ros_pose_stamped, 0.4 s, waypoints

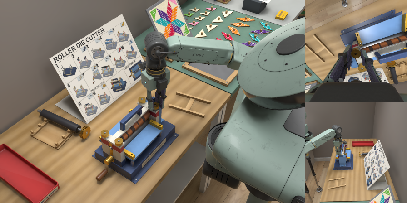R 562 -121 181, 0 0 -100, 35 94 0, 26. Base. Camera 58 608 1022, 42 -60 -68, -81 -58 1
pose: {position: {x: 0.5616, y: -0.1214, z: 0.1812}, orientation: {x: -0.176, y: -0.984, z: 0.000, w: 0.000}}
gripper: {position: 0.0257}
base: {forward: 0.0000, left: 0.0000, turn_left: 0.000}

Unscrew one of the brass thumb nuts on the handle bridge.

pose: {position: {x: 0.5616, y: -0.1214, z: 0.1812}, orientation: {x: 0.294, y: -0.956, z: 0.000, w: 0.000}}
gripper: {position: 0.0216}
base: {forward: 0.0000, left: -0.0001, turn_left: 0.000}
